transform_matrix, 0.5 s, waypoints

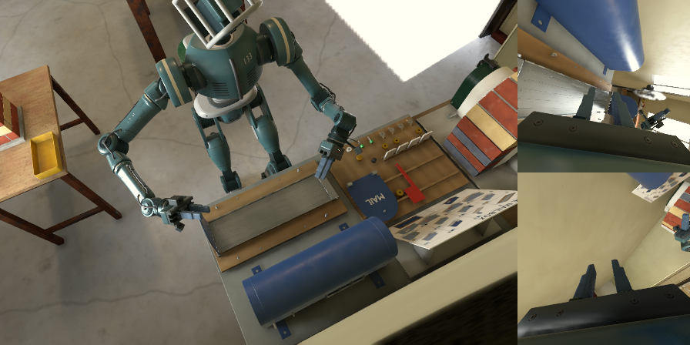R 556 -298 1115, 61 72 31, -50 66 -56, 30. L 553 131 984, 48 -70 -53, 6 -58 81, 30. Base. Camera 993 -220 2023, -47 13 -87, 42 90 -9
right matrix: 0.612 -0.499 0.614 0.556 -0.185 0.664 0.724 -0.298 -0.769 -0.557 0.315 1.115; gripper: 0.030
left matrix: 0.873 0.060 0.484 0.553 0.425 -0.579 -0.696 0.131 0.239 0.813 -0.531 0.984; gripper: 0.030
base: 0.000 0.000 0.000

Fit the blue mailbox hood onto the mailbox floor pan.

right matrix: 0.612 -0.500 0.613 0.557 -0.185 0.664 0.725 -0.298 -0.769 -0.556 0.314 1.115
left matrix: 0.874 0.061 0.483 0.554 0.425 -0.578 -0.696 0.131 0.237 0.813 -0.531 0.983
base: 0.127 -0.020 -0.002
